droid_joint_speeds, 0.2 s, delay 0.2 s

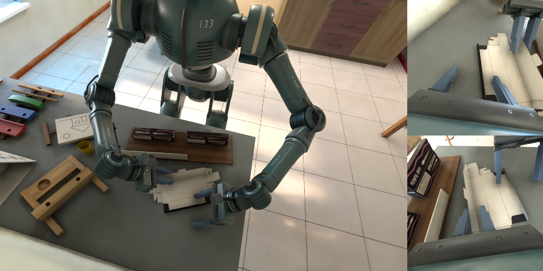R joints 50 11 -50 68 -94 86 -76, 469 40 33, -31 64 -70, 90 44 1, 23. L joints 50 45 -61 79 -74 52 -66, 544 161 18, 21 -72 -66, -97 -24 -5, 80. Torso joints 367. Base. Camera 716 186 680, -57 -10 -82, -24 97 6

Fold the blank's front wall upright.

[0.02, -0.01, 0.00, -0.03, 0.00, 0.00, -0.01, 0.84, 0.00, 0.00, 0.00, 0.00, 0.00, 0.00, 0.00, 0.27, 0.000, 0.000, 0.000, 0.00]
